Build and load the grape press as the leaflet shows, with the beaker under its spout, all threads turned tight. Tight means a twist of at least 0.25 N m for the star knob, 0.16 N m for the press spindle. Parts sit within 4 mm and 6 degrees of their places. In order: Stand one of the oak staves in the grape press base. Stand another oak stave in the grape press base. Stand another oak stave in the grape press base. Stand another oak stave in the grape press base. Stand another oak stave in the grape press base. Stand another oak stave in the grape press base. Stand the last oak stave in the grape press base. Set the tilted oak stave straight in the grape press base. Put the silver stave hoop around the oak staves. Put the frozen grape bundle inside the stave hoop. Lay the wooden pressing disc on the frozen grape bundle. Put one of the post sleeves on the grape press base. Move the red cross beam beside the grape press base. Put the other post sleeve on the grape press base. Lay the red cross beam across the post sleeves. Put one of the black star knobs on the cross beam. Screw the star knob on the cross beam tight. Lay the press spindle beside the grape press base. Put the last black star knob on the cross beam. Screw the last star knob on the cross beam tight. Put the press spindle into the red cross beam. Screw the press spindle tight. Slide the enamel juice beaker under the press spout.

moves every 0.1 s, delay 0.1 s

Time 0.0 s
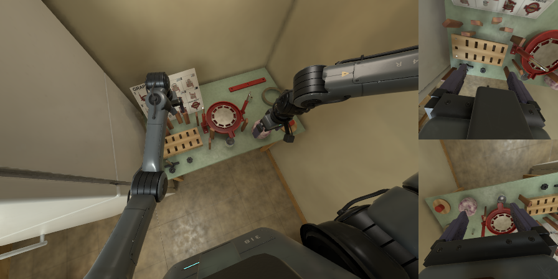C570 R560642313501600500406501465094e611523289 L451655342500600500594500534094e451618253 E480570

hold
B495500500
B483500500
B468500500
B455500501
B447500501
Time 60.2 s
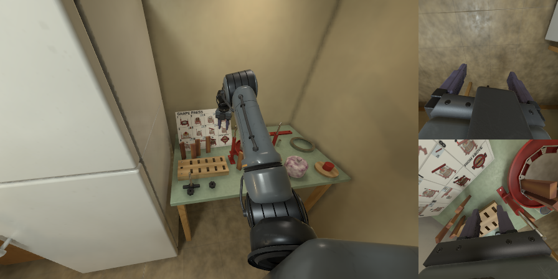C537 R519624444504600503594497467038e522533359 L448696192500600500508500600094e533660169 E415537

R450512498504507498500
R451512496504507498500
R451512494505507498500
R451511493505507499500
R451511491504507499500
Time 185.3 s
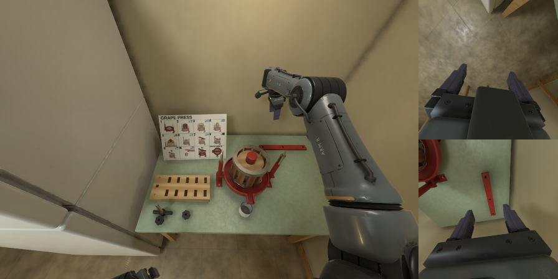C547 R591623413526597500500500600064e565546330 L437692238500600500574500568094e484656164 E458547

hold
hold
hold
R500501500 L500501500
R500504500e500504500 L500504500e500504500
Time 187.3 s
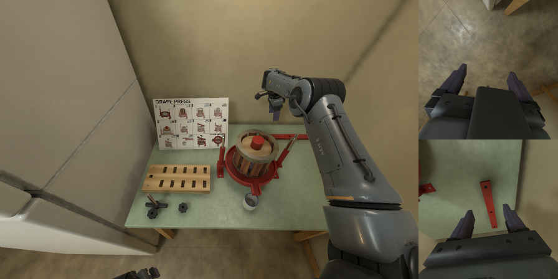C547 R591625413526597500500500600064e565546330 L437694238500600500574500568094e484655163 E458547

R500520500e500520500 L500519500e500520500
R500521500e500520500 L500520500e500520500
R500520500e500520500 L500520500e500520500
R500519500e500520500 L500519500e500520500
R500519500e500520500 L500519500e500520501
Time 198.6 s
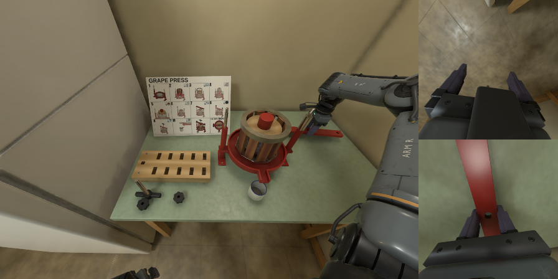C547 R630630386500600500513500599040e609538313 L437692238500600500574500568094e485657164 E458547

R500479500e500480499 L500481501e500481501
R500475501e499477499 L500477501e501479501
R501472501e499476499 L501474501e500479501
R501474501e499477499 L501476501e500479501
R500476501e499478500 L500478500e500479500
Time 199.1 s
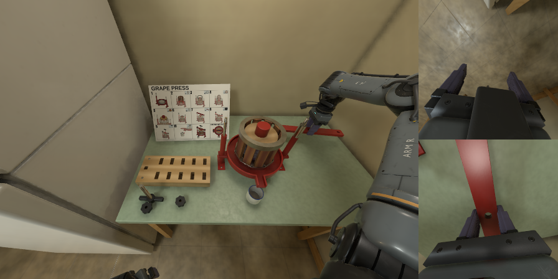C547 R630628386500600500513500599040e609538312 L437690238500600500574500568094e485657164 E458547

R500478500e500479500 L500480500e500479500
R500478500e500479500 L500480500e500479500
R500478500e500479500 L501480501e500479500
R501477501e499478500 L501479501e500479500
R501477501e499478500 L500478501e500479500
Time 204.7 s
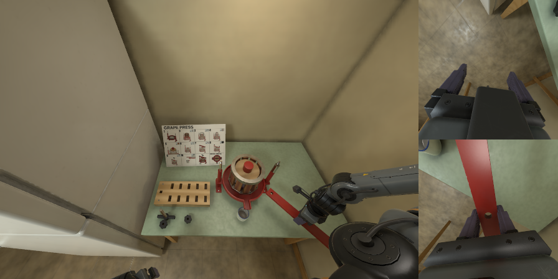C547 R601681292500600501576500565040e638543281 L437692238500600500574500568094e484656164 E458547

R493549493499501500500
R497550496500501500500
R499545498
R500538499
R501526501
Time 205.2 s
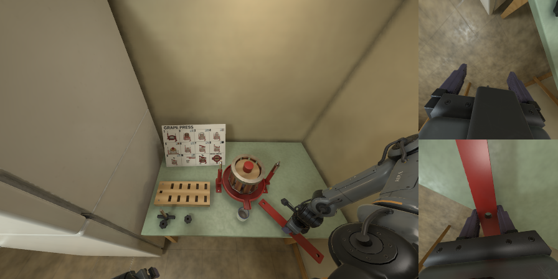C547 R598709290500600500577500564040e632568301 L437692238500600500574500568094e484656164 E458547

R501515501
R501506500
hold
hold
hold
R490499513
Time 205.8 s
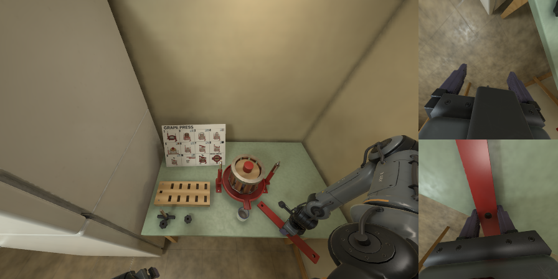C547 R598715290500600500577500564040e628576305 L437692238500600500574500568094e484656164 E458547

R481499523
R480501524
R487504516500500499516
R495503506
hold
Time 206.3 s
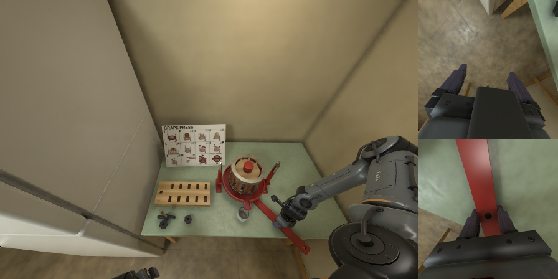C547 R591716298500600500577500564040e626579308 L437692238500600500574500568094e484656164 E458547

hold
R501500498501500501500
R509499488503500503500
R518499477505500505500
R526498470507500506500
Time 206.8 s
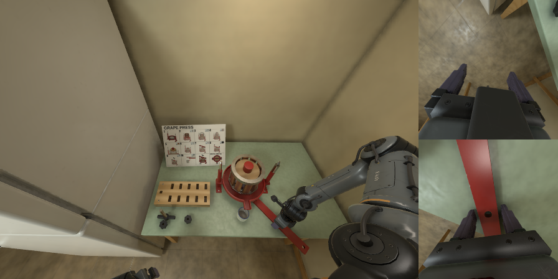C547 R592716296499600502577500564056e626578307 L437692238500600500574500568094e484656163 E458547

R528498466508500507500
R528498466509500507500
R526498469509500506500 L500500500
R522497474507500505500e499522497
R517498480505500504500e501520494
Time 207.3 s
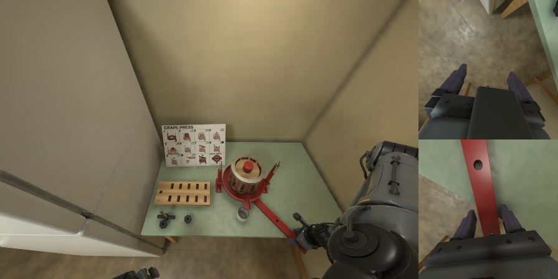C547 R607715279487598516577500564056e628582305 L437692238500600500574500568094e484656164 E458547

R511499487503500503500
R505500494502500502500
R501500498
hold
hold
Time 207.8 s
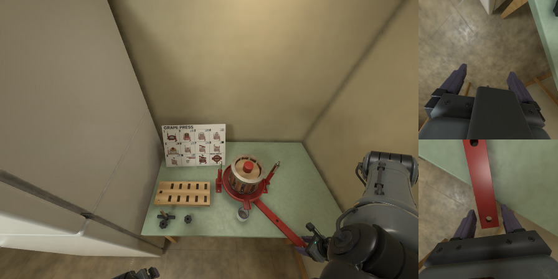C547 R612715273483596521577500564056e628588303 L437692238500600500574500568094e484656164 E458547

R500500500500500500460
R500500500500500500460
R500500500500500500460
hold
R500500500500500500460
hold
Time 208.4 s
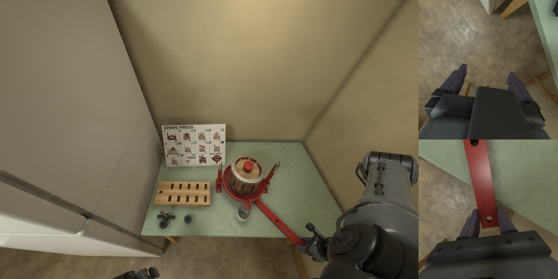C547 R612715273483596521577500564040e628588303 L437692238500600500574500568094e484656164 E458547

R495500506
R485500518
R477500529
R473501533
R473501533
R472501532
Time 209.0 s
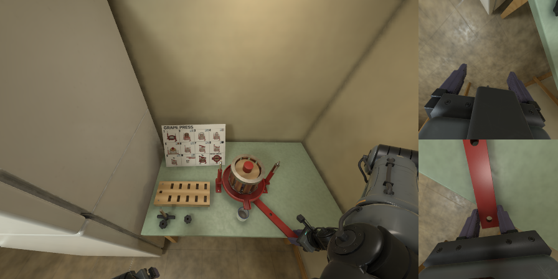C547 R604715282484597520577500564040e628582305 L437692238500600500574500568094e484656164 E458547

R475501529
R481501522
R486501516
R488501513
R488501513
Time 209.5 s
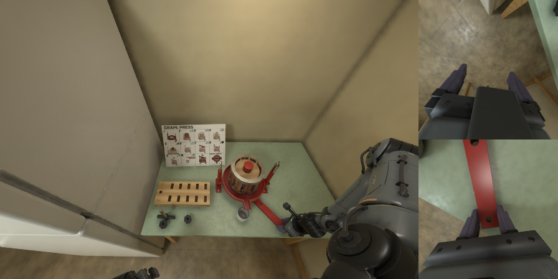C547 R594715295484597520577500564040e627579306 L437692238500600500574500568094e484656164 E458547

R488501513
R489501513
R490501513
R493501514501499501500
R496501514501497501500
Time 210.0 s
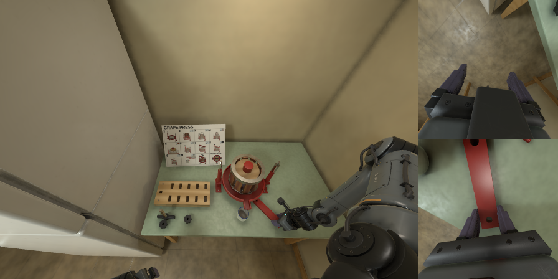C547 R590715301483596520577500564040e627578306 L437692238500600500574500568094e484656164 E458547

R498501514501497501500
R500501514501497501500
R502501512501497500500
R503501511501497500500
R504501511501496500500
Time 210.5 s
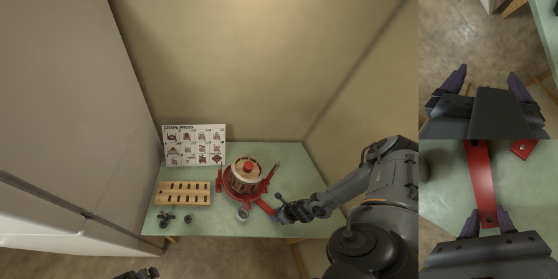C547 R589715307482596520573500568040e627577306 L437692238500600500574500568094e484656164 E458547

R504501512501497500500
R504501512501497500500
R504501511500497500500
R503501511500497500500
R502501512501497500500
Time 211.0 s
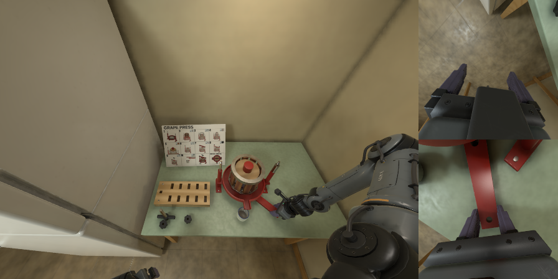C547 R591715313480596518568500573040e627575306 L437692238500600500574500568094e484656164 E458547

R499501512
R495501512501499500500
R491501511
R488501511501500501500
R487501510
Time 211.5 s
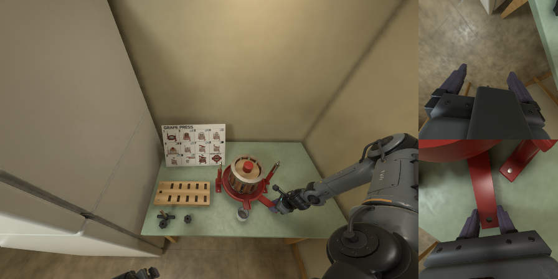C547 R590715319480596517565500576040e627576307 L437692238500600500574500568094e484656164 E458547

R488501509
R489501509
R488501509
R488501508
R489501508
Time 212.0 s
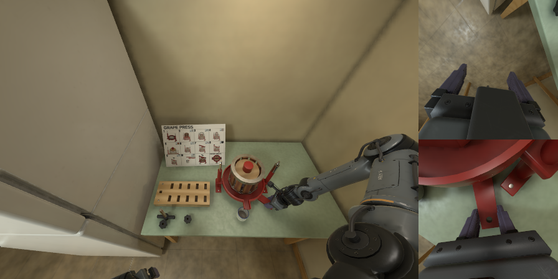C547 R585715323480596518565500576040e626577307 L437692238500600500574500568094e484656164 E458547

R497501501
R511501489
R526501477
R535501469
R538501468
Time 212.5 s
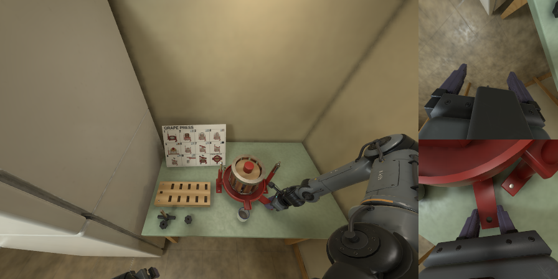C547 R589715319479596519565500576040e627575306 L437692238500600500574500568094e484656164 E458547

R537501469499500499500
R534501470
R531501473
R524501479
R517501486
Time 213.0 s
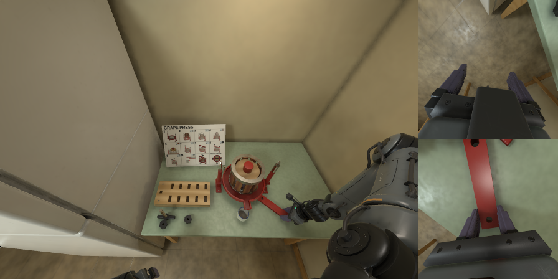C547 R605715306479596518565500576040e628574305 L437692238500600500574500568094e484656164 E458547

R509501492
R504501495
R502501497
hold
hold
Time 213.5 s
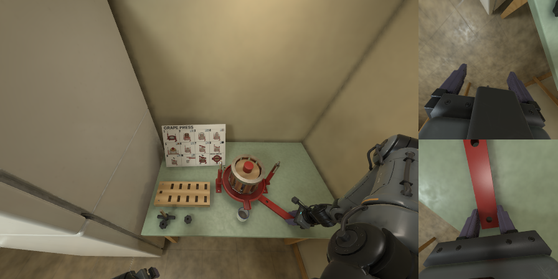C547 R609715302479596518565500576040e628574305 L437692238500600500574500568094e484656164 E458547

R502501498499500499516
hold
hold
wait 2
R499500500500500500500
R499490500
